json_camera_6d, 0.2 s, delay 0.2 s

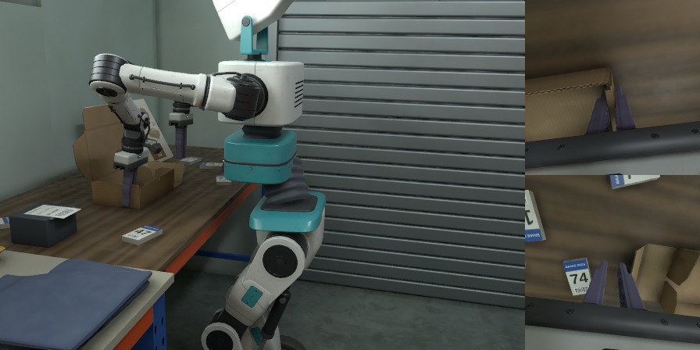R -321 -79 1843, -6 98 19, -24 17 -96, 20. L -424 83 1475, -17 95 28, -24 24 -94, 9. Base. Camera 483, 3 -97 -25
{"right": {"position": [-0.321, -0.079, 1.843], "rotation": [0.970, 0.098, -0.223, -0.238, 0.175, -0.955], "gripper": 0.020}, "left": {"position": [-0.424, 0.083, 1.475], "rotation": [0.956, 0.226, -0.188, -0.240, 0.235, -0.942], "gripper": 0.009}, "base": [0.000, 0.000, 0.000]}

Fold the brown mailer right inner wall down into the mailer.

{"right": {"position": [-0.326, -0.006, 1.851], "rotation": [0.971, 0.085, -0.223, -0.237, 0.234, -0.943], "gripper": 0.060}, "left": {"position": [-0.424, 0.089, 1.477], "rotation": [0.958, 0.217, -0.190, -0.241, 0.239, -0.941], "gripper": 0.007}, "base": [0.000, 0.000, 0.000]}
